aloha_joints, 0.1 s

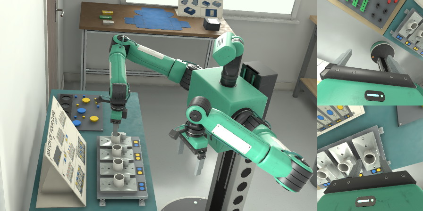R joints 107 44 -106 117 -81 81 -80, 504 -176 103, -1 -1 -100, -49 -87 1, 54. L joints 128 65 -95 106 -66 113 -135, 474 380 336, 0 0 -100, 0 -100 0, 110. Torso joints 589. Camera 1173 1302 1228, -44 -74 -51, -89 45 12
[2.227, 1.139, -1.663, 1.851, -1.150, 1.971, -2.356, 1.00, 1.870, 0.768, -1.849, 2.038, -1.409, 1.421, -1.404, 0.49, 0.589]

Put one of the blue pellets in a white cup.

[2.227, 1.138, -1.663, 1.850, -1.150, 1.971, -2.356, 1.00, 1.887, 0.842, -1.846, 2.005, -1.395, 1.458, -1.526, 0.27, 0.589]
